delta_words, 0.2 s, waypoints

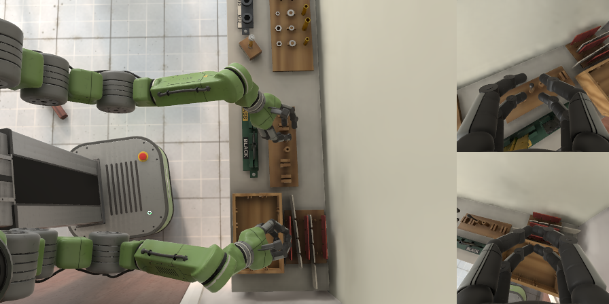R 129 1041 -69, 64 74 21, 31 0 -95, 0, tips 19 -7 146, 18 6 146, -18 7 146, -18 -6 146. L 159 1123 219, 60 74 -31, -45 -1 -89, 19, tips 19 18 147, 18 -18 146, -18 -18 146, -18 18 147. Camera 1261, 0 99 14, 100 0 0

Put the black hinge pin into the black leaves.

R near 1 tipaway 0 open 1t500502498i500496499m500496498r500503498 L right 1 down 25 away 1 tipaway 1 ccw 2t500499499i500499500m500500500r500500500
